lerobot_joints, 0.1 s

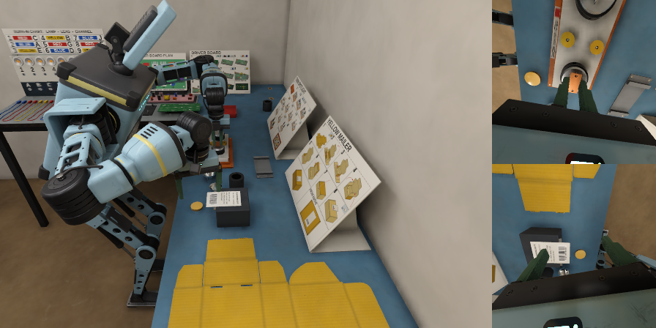R joints 119 79 -77 121 -82 103 -63, 398 -394 168, -1 -1 -100, -96 -27 1, 102. L joints 125 20 -98 106 -85 83 -5, 439 35 95, 0 0 -100, 100 -1 0, 19. Torso joints 398. Base. Camera 485 -1066 700, 6 83 -55, 100 -7 1
{"right_j1.pos": 118.7, "right_j2.pos": 78.8, "right_j3.pos": -77.0, "right_j4.pos": 120.5, "right_j5.pos": -82.5, "right_j6.pos": 102.7, "right_j7.pos": -62.9, "right_grip.pos": 92, "left_j1.pos": 125.0, "left_j2.pos": 19.9, "left_j3.pos": -97.8, "left_j4.pos": 106.5, "left_j5.pos": -84.9, "left_j6.pos": 82.9, "left_j7.pos": -4.6, "left_grip.pos": 17, "t1.pos": 397.9, "forward.pos": 0.0, "left.pos": 0.0, "turn_left.pos": 0.0}

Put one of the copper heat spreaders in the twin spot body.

{"right_j1.pos": 118.6, "right_j2.pos": 78.8, "right_j3.pos": -77.0, "right_j4.pos": 120.5, "right_j5.pos": -82.5, "right_j6.pos": 102.7, "right_j7.pos": -62.9, "right_grip.pos": 92, "left_j1.pos": 124.4, "left_j2.pos": 19.9, "left_j3.pos": -98.3, "left_j4.pos": 106.6, "left_j5.pos": -85.7, "left_j6.pos": 82.4, "left_j7.pos": -4.4, "left_grip.pos": 0, "t1.pos": 397.9, "forward.pos": 0.0, "left.pos": 0.1, "turn_left.pos": 0.0}
